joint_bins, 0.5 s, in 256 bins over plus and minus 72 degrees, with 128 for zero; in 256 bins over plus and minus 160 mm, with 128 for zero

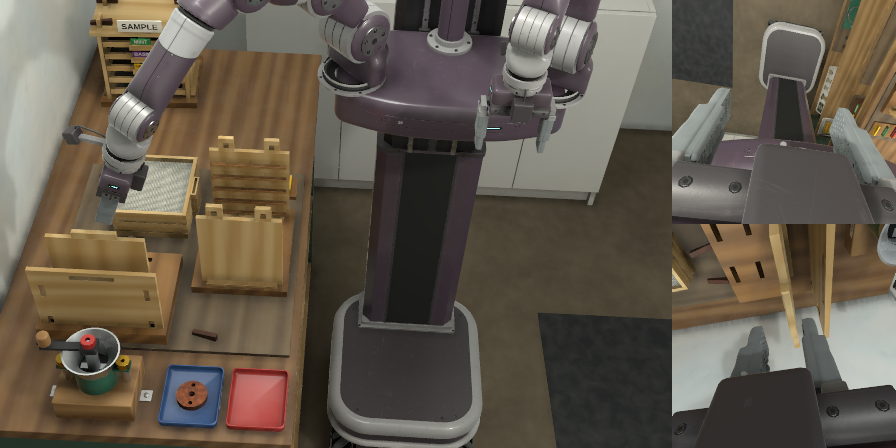R joints 47 37 18 81 -25 33 -118, 372 -600 290, 0 -33 -94, 100 1 -1, 34. L joints -25 -7 6 134 0 47 25, 274 85 413, 0 0 -100, 0 -100 0, 94. Torso joints 907. Base. Camera 1491 -186 1457, -69 -1 -72, -5 100 3

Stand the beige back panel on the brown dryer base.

129 132 125 122 131 131 123 91 128 128 128 128 128 128 128 255 128 128 128 128
